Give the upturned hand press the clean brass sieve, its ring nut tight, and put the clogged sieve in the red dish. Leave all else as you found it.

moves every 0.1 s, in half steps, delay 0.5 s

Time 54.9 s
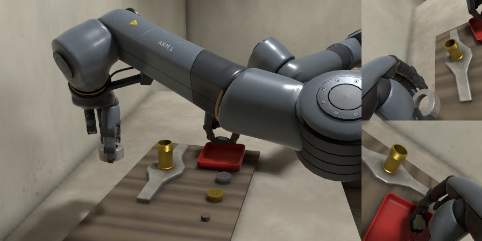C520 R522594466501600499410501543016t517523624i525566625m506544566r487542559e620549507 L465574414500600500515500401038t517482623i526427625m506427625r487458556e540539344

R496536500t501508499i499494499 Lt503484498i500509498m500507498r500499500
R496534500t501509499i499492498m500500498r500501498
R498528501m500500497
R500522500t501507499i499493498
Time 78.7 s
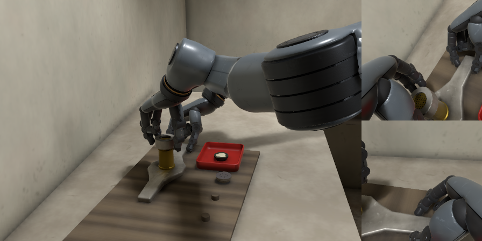C520 R497604481482585450412509547014t517525624i525565624m506545563r487542557e618554501 L488588453501600500582499443056t517490624i527417625m506417625r487460566e534531352

L500500500496396501500e519508608
L500500500496426501500t499495500i500505500m500505500
L500498500496468501500t499496500i500505500m500505500
L501500497497492499500t500496500i500505500m500505500
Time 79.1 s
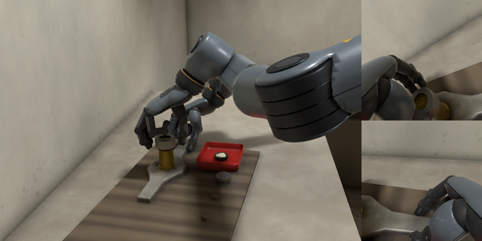C520 R497604481482585450412509547014t517525624i525565624m506545563r486543557e618554501 L488587454500600502598499519056t517490624i527417625m506417625r487460566e535539369

L499500498499498498500t500501500i500505500m500505500
L500500500500510500500i500501500m500506500
L500500500498526501500t500499500i500501500m500501500
L500502500500556500500t500492499i500503499m500503499r500500499
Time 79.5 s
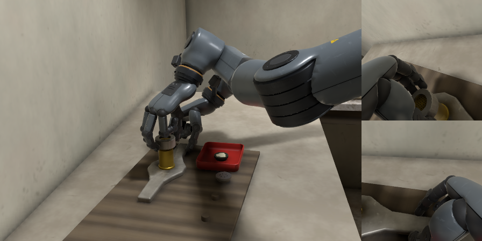C520 R497604481482585450412509547014t517525624i525565625m506545563r486543556e618554501 L488588454500600500575500566045t517484624i526423625m506423625r487460566e538540384

L500502500499586498500t501486498i499507499m500505498r500500497
L499502498499602498500t501485498i499507499m500507498e483480402
L499502498499604498500t501485498i499508499m500507498r500500497
L499502498501604497500r500500497
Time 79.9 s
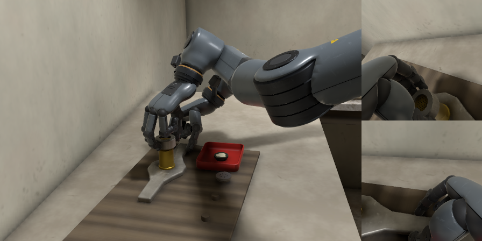C520 R497604481482585450412509547014t517525624i525565625m506545563r486543556e618554501 L488587453500600500580500559042t517485624i526426625m506427625r487460566e538540382

L499502498501604497500r500500497e497464424
L501504497501604497500t500485497r500500497
L501504497501604497500r500500497e494454462
L499504498501594497500
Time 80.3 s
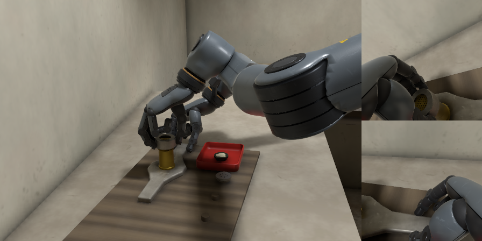C520 R497604481482585450412509547014t517525624i525565625m506545563r486543556e618554501 L488587454500600499600500491038t517482624i526427625m506427625r487460564e535537363

L497504497499584498500e488456507
L497502497499580498500m500508497r500499498
L497502499499578498500
L497502499499580498500
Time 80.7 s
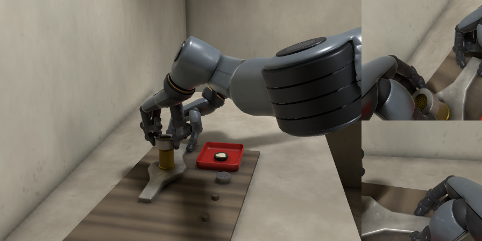C520 R497604481482585450412509547014t517525624i525565625m506545563r486543556e618554501 L488587454500600499564500423038t517482623i526427625m506427625r487460560e534528350

L496500500499584498500m500507498r500498499
L496500500499596498500
L498498501499586498500
L501498502499548498500
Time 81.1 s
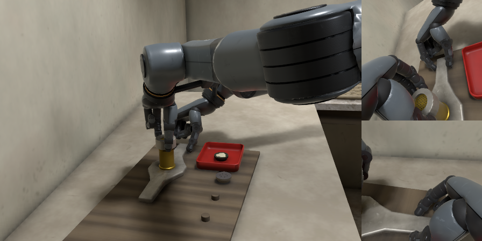C520 R497604481482585450412509547014t517525624i525565625m506545563r486543556e618554501 L488587454499600500506500400038t517482623i526427625m506427624r487459557e532522354

hold
hold
hold
hold
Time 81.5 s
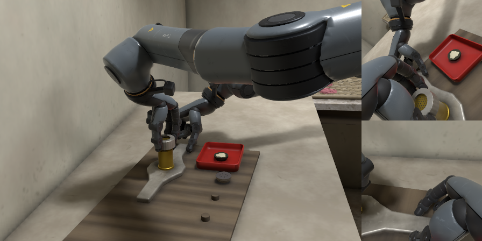C520 R497604481482585450412509547014t517525624i525565625m506545563r486543556e618554501 L488588453499600501444500417038t517482623i526427625m506427624r486457556e531525372

hold
L501496502
hold
hold
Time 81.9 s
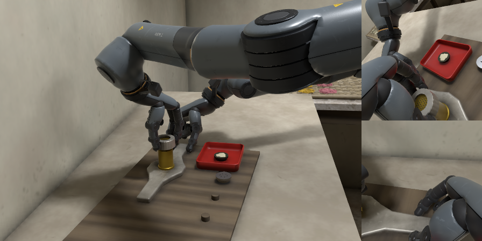C520 R497604481482585450412509547014t517525624i525565625m506545563r486543556e618554501 L488588453500600500439500421038t517482623i526427625m506427624r486457556e531525375

Lt500488498i500507499m500506499
Rt505526492i498474489 L499498503500498500500t500495499i500503499m500503499
Lt500501500i500499500m500499500
L501498502500496500500t500501500
L502500499500482500500t500501500i500498500m500498500
L502502499500464500500t500501500i500497500m500497500
L499504498500438500500t500503500i501494500m500495500e498494426
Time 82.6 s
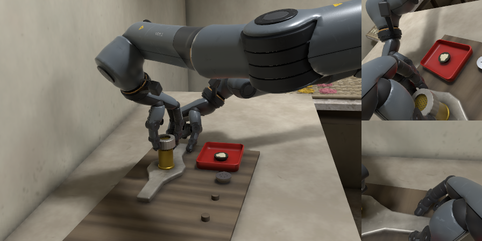C520 R497604481482585450412509547014t517525624i525565625m506545563r486543556e618554501 L488588454500600500439500421039t517482623i526427625m506427625r486457556e531525375

L499504498498414501500t501506500i501492500m500492500r500501505
L501504497500412500500r500503506
L502502499502418499500t500502500r500502507
L502504499500422500500r500501505e510506458
